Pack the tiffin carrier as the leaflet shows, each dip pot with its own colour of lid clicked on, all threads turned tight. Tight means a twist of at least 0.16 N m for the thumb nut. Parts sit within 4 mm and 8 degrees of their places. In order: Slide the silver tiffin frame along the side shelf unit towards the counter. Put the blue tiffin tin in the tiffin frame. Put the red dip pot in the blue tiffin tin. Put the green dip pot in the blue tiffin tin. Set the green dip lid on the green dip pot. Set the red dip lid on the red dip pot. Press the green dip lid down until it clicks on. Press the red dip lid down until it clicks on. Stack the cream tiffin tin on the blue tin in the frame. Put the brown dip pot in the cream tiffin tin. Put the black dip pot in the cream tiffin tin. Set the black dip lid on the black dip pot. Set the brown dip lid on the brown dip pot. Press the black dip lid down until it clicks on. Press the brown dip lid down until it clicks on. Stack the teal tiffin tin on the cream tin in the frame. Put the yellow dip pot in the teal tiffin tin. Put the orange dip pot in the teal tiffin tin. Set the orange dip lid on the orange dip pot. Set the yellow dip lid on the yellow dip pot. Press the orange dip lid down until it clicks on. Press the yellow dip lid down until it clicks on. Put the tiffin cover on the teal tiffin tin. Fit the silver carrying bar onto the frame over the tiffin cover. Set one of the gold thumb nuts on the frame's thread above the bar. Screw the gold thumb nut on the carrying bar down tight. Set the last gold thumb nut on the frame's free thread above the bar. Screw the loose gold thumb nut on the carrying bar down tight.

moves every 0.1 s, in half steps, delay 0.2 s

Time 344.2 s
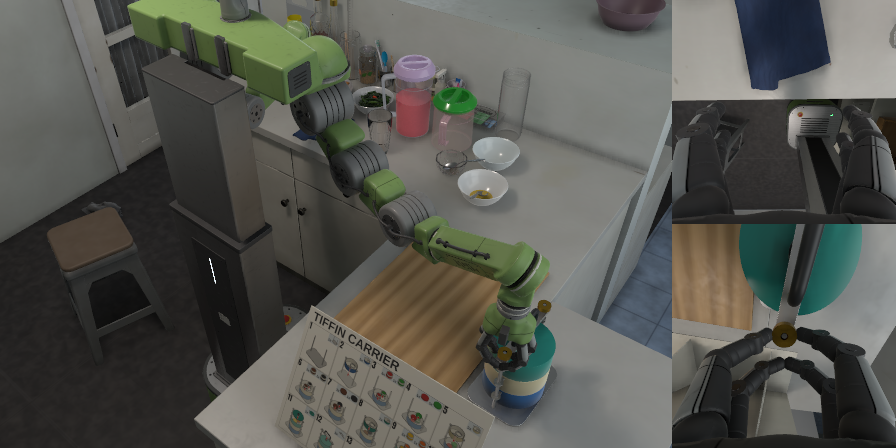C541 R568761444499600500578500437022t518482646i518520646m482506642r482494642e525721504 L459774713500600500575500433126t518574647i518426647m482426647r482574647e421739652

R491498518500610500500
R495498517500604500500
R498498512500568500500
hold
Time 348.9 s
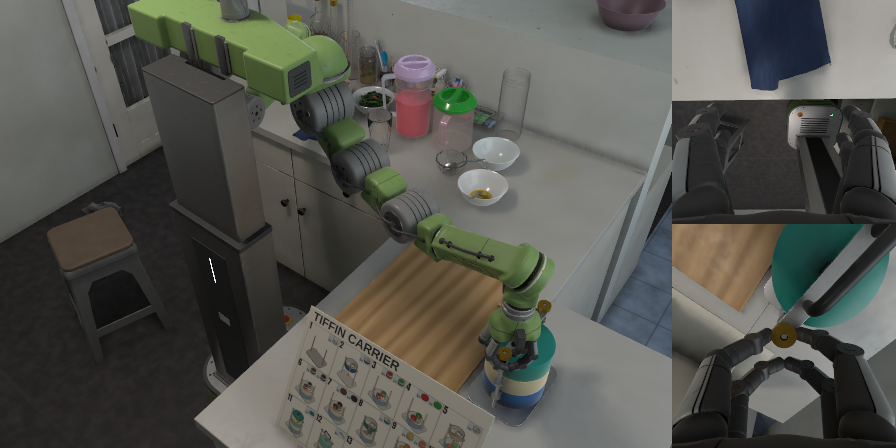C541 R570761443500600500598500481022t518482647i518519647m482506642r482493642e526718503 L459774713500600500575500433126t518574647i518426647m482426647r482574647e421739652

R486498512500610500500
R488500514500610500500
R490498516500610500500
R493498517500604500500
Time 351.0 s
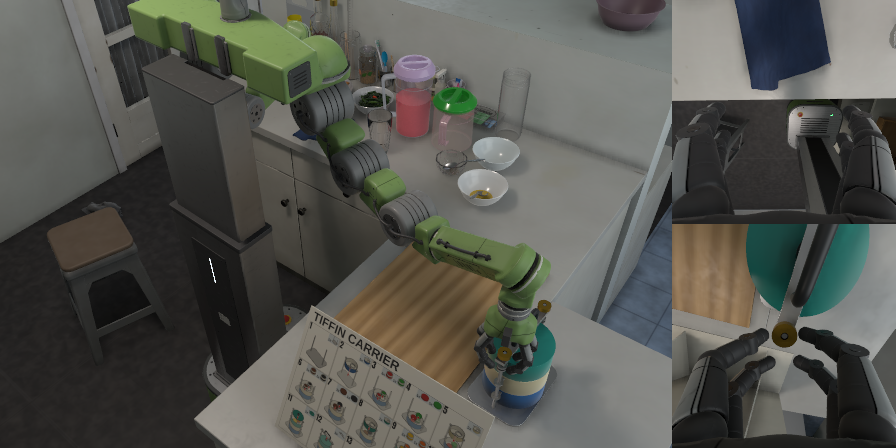C541 R570761443500600500596501471032t518476646i518524647m482520646r482481645e526718503 L459774713500600500575500433126t518574647i518426647m482426647r482574647e421739652

R509496503498432498500m500501500
hold
R496498501500496500500
hold
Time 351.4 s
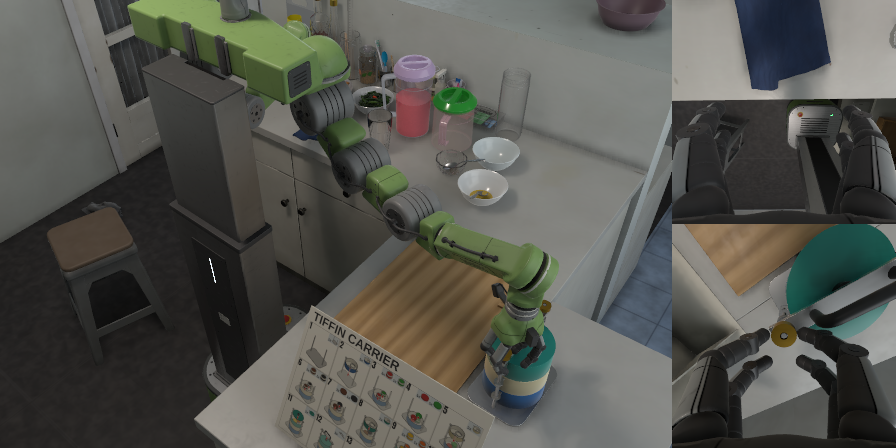C541 R573762443500600500592500539030t518477646i518523646m482522646r482478647e528716503 L459774713500600500575500433126t518574647i518426647m482426647r482574647e421739652

hold
hold
hold
hold
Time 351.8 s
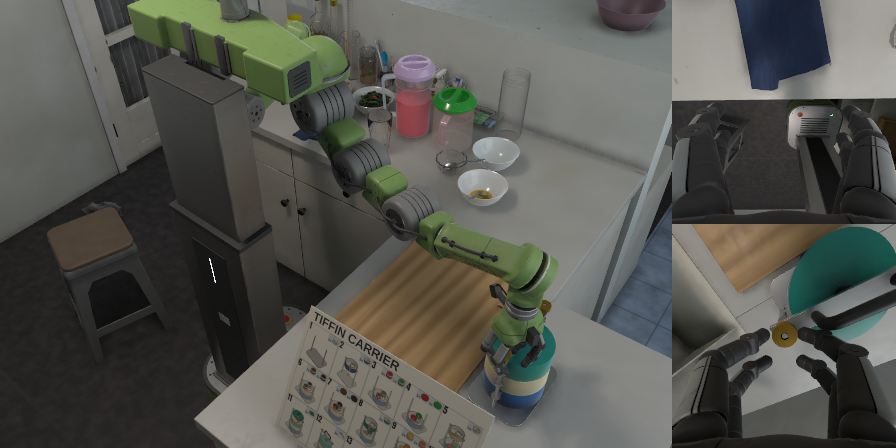C541 R573761443500600500592500539030t518477646i518523646m482522646r482478647e528715503 L459774713500600500575500433126t518574647i518426647m482426647r482574647e421739652

R498496502
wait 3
R498498500500502500500t500505500i500495500m500496500r500505500
hold
R496498501500502500500t500505500i500495500r500505500
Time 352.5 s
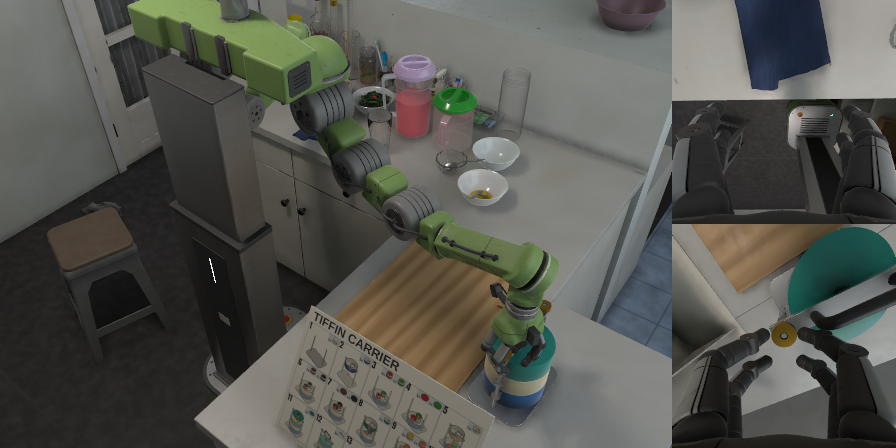C541 R573761443500600500592500538029t518478646i518522646m482522646r482478647e528715503 L459774713500600500575500433126t518574647i518426647m482426647r482574647e421739652

Rt500499500i500501500m500496501r500505500
R496498501500502500500t500499500m500496501
R496498501500510500500t500503499i500495499m500498500r500503499
R492498499500544500500t500509498i500488497m500493497r500508497
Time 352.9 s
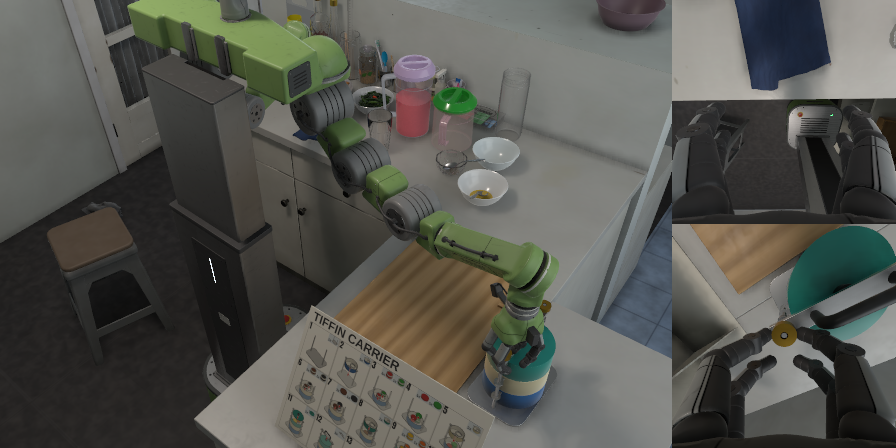C541 R573761443499600500593500538026t518480647i518522647m482518647r482484647e528715503 L459774713500600500575500433126t518574647i518426647m482426647r482574647e421739652

R486498500500580500500t500513496i500482494m500488494r500513494
R482498501500602498500t500513495i500482493m500487494r500513494
R481498505500608500500t500514495i500481493r500510496
R481498509500610500500r500505498
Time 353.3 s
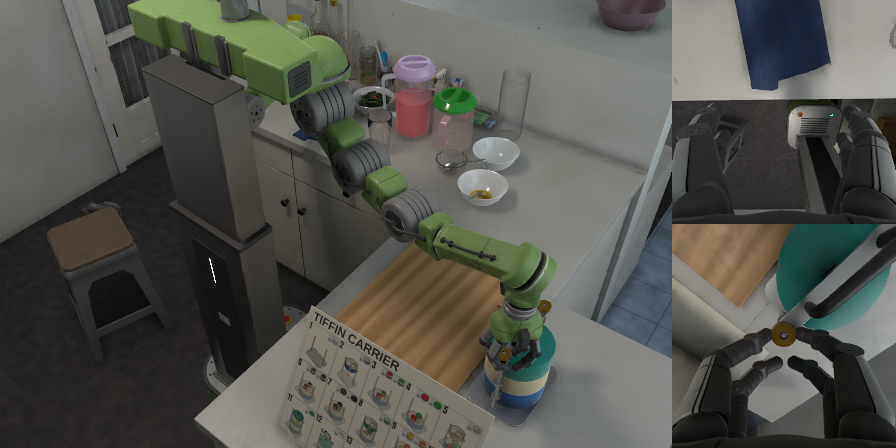C541 R571761443499600500600501500023t518481647i518520647m482509643r482493643e527716503 L459774713500600500575500433126t518574647i518426647m482426647r482574647e421739652

R483500511500610500500m500495498
R486498512500610500500r500505498
R488498516500610500500
R493498517500610500500
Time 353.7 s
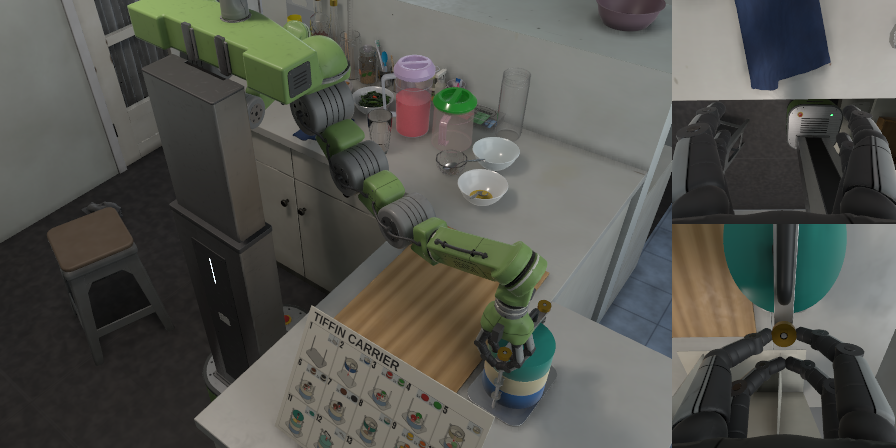C541 R568761444500600500564500423023t518481647i518520647m482507642r482495642e525722504 L459774713500600500575500433126t518574647i518426647m482426647r482574647e421739652

R495498517500604500500
R498498512500568500500
hold
hold
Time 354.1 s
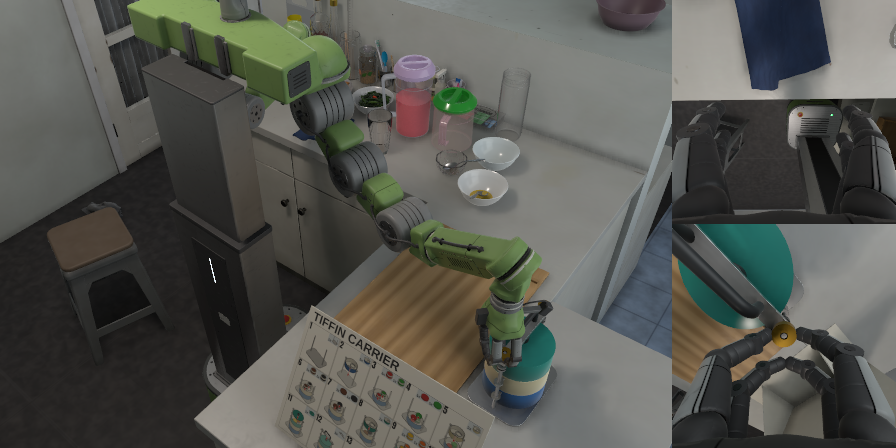C541 R567761447500600500505500400022t518481647i518520647m482507642r482495642e525725505 L459774713500600500575500433126t518574647i518426647m482426647r482574647e421739652

R498498500
Rt501510496i500486495m500496498r500504498
Rt500503499i500495499m500499500r500501500
R498498500500492500500t500499500i500501500m500501500r500499500
R499498494500456500500t500499500i500501500m500501500
R500498488500418500500t500498500i500502500m500502500r500498500
